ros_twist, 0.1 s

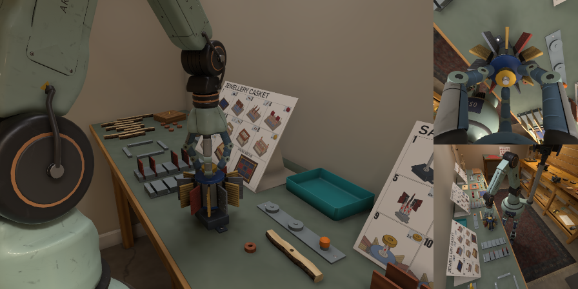R 341 -170 150, 0 0 -100, -42 -91 0, 47, tips 0 -32 147, 28 16 147, -27 16 146. Base. Camera -334 -258 455, 93 9 -34, 9 -100 -3

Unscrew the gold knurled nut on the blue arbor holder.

twist: {linear: {x: 0.000, y: 0.000, z: 0.000}, angular: {x: 0.00, y: 0.00, z: -2.13}}
gripper: {position: 0.045}
thumb: {thumb_x: 0.000, thumb_y: 0.028, thumb_z: -0.002}
index: {index_x: -0.018, index_y: -0.013, index_z: -0.001}
middle: {middle_x: 0.025, middle_y: -0.017, middle_z: 0.000}
cmd_vel: {linear: {x: 0.000, y: 0.000}, angular: {z: 0.00}}
